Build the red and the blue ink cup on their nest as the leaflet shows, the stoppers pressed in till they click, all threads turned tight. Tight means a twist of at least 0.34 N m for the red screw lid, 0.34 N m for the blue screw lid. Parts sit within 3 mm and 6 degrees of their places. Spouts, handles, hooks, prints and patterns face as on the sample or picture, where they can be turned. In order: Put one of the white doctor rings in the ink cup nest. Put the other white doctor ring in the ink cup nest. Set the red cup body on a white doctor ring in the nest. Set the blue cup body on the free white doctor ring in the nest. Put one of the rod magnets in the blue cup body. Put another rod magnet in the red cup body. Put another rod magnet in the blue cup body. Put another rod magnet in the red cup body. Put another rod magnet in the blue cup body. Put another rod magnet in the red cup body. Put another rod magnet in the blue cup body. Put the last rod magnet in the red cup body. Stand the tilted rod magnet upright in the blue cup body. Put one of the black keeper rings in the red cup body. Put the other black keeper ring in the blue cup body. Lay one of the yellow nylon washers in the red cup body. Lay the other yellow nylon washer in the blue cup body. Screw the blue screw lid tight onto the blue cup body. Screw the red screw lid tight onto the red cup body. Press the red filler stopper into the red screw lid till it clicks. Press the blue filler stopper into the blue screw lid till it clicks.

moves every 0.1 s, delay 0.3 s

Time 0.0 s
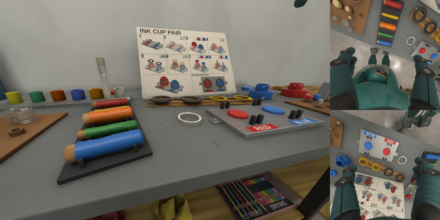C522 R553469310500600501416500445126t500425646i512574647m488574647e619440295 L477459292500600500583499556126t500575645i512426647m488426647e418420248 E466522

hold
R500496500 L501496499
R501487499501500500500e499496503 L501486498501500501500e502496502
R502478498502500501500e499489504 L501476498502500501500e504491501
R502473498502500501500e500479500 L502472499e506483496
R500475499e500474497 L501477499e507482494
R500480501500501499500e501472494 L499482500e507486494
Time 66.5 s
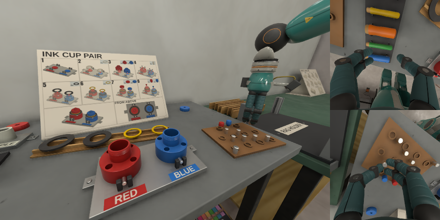C520 R570536334496600495445493417001t500489645i512510647m488505646e622452286 L415524268499600499575502566054t500536646i512465646m488465646e375462206 E477520

R455490485
R450494484
R448496483e473500524
R448496483e469498524
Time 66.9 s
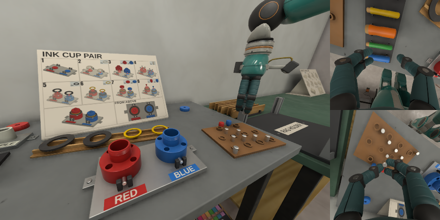C520 R555527330496600494444493418001t500489645i512510647m488505646e617451292 L415524268499600499575502566054t500536646i512465646m488465646e375463206 E477520

R448496483
R449495484500501500500
R449497483500501500500
R449496483
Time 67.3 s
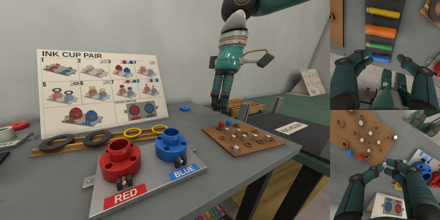C520 R533524322497600494444493418001t500489645i512510647m488505646e603451302 L415523268499600499575502566054t500536646i512465646m488465646e375462206 E477520

R451498484
R456502486e459499513
R464508489500501501500
R473514491
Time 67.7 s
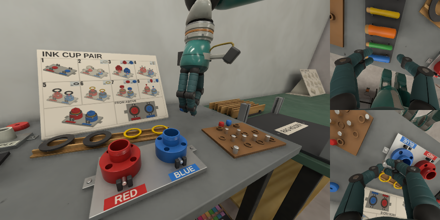C520 R511523314497600494443493418001t500489645i512510647m488505646e585452311 L415524268499600499575502566054t500536646i512465646m488465646e375462206 E477520

R483517495
R492518497501500500500
R497515499
R499511500
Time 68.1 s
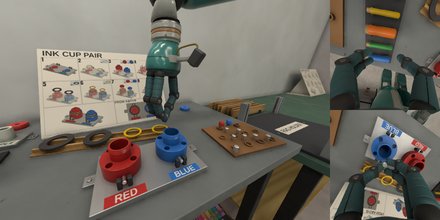C520 R496527308496600494442492419001t500489645i512510647m488505646e572454314 L415523268499600499575502566054t500536646i512465646m488465646e375462206 E477520

R500506500
hold
hold
R500504500
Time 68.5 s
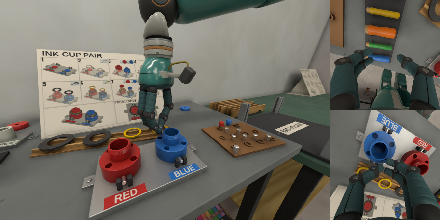C520 R495533308496600494442493419001t500489645i512510647m488505646e571457315 L415523268499600499575502566054t500536646i512465646m488465646e375462206 E477520

R500509500
R500510500
R500508500
hold
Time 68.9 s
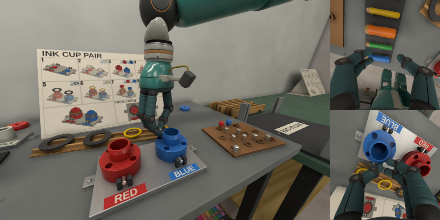C520 R495535308496600494442493419001t500489645i512510647m488505646e571458315 L415524268499600499575502566054t500536646i512465646m488465646e375462206 E477520

hold
hold
R500500500500499500500t500503499i500495499
Rt500501500i500498500
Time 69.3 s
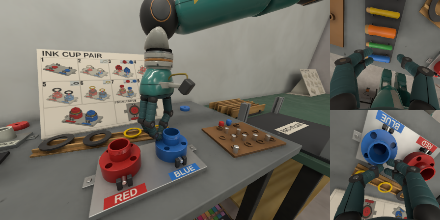C520 R495537308496600494442493419001t500489645i512510647m488505646e570459315 L415523268499600499575502566054t500536646i512465646m488465646e375462206 E477520

R500500500500499500500t500499500i500501500m500501500
Rt500498500i500502499m500503500
Rt500496500i500503499m500504500
R500498500500501500500t500495500i500504499m500505500
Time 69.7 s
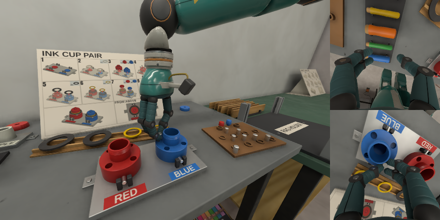C520 R495537308496600494443493418002t500489645i512512648m488505645e570459315 L415523268499600499575502566054t500536646i512465646m488465646e375462206 E477520

R500493500t500493500i500504500m500508501
R500487500t500497500m500508501
R501476500
R503466499
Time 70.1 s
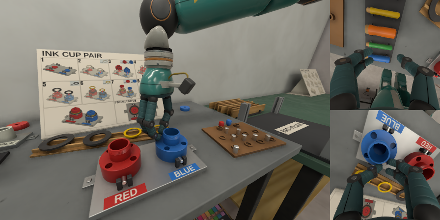C520 R495535308496600494443493418012t500484645i512515647m488510646e571458315 L415523268499600499575502566054t500536646i512465646m488465646e375462206 E477520

R511467499
R522475498m500501500
R535488498499501500500
R545499498
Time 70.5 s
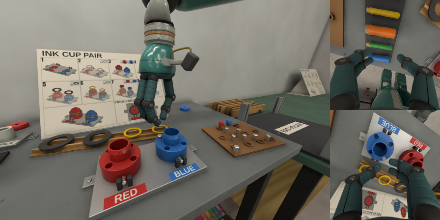C520 R497523308496600495443493418017t500482645i512516647m488516646e574452313 L415523268499600499575502566054t500536646i512465646m488465646e375462206 E477520

R551507497e548498482
R553509497e549497477
R553510497
R551511497
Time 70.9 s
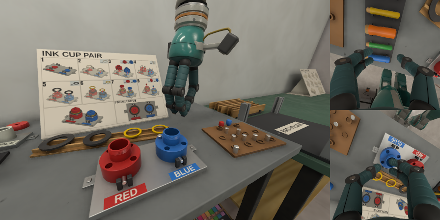C520 R516521307496600494442493419017t500482645i512517647m488516646e593450307 L416523268499600499575502566054t500536646i512465646m488465646e375462206 E477520

R544516497
R535520498
R522524499
R511525500
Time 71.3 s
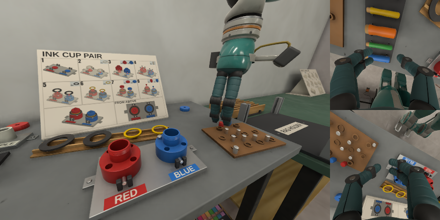C520 R537527307496600495442493419017t500482645i512517647m488516646e612450296 L416524268499600499575502566054t500536646i512465646m488465646e375463206 E477520

R504520500
R501514500
R500507500
hold
